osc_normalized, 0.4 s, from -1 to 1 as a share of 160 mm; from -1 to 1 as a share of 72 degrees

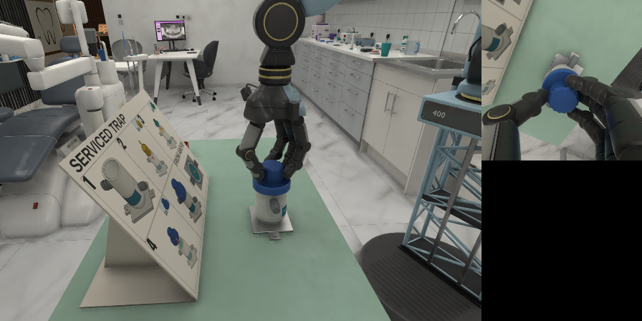R 750 -36 961, 0 0 -100, -99 -10 0, 48, tips 0 -33 176, 30 15 173, 0 38 179, -30 21 175. Camera 1037 428 1245, -38 -81 -45, -90 43 -1

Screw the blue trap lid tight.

[0.000, 0.000, 0.000, 0.000, 0.000, 0.000, 0.13, 0.000, -0.091, 0.003, 0.000, 0.147, 0.024, 0.000, 0.050, -0.002, 0.000, 0.101, 0.016]
